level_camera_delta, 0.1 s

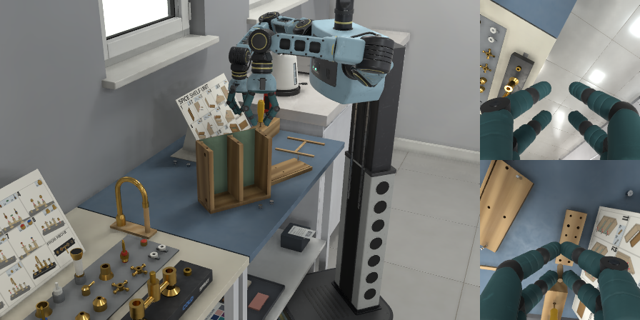R -5 805 2151, -1 100 0, -96 -1 29, 0, tips 19 -5 131, 19 8 131, -19 10 132, -19 -10 132. L 57 598 1515, -2 98 -19, 100 3 4, 18, tips 19 17 131, 19 -17 131, -19 -17 131, -19 17 131. Base. Camera 1869, 0 43 90, 100 0 0

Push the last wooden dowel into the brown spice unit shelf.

R490436458500490499500t500503499i500496498m500494497r500507497 L500500500500500500499t500499500m500500500r500500500 B500500500
